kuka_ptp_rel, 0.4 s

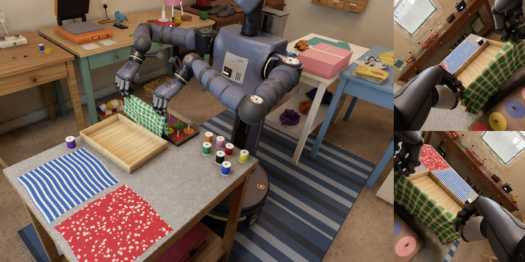R joints 83 69 -75 124 64 -63 42, 518 -234 929, 13 5 -99, 94 30 14, 0, tips 16 47 121, 20 61 125, 4 59 124, -13 55 122, -27 58 110. L joints 86 14 -80 112 44 -97 84, 499 -53 929, 14 -2 -99, -98 13 -14, 0, tips 17 -48 121, 21 -61 126, 4 -53 123, -12 -52 121, -27 -54 109. Torso joints 569. Base. Camera 1101 669 1525, -61 -53 -59, -69 72 7

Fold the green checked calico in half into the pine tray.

R: PTP_REL {A1 -0.16, A2 0.00, A3 -0.05, A4 -0.07, A5 -0.15, A6 0.16, A7 -0.01}
L: PTP_REL {A1 -0.04, A2 -0.02, A3 -0.04, A4 -0.09, A5 -0.05, A6 0.07, A7 -0.04}
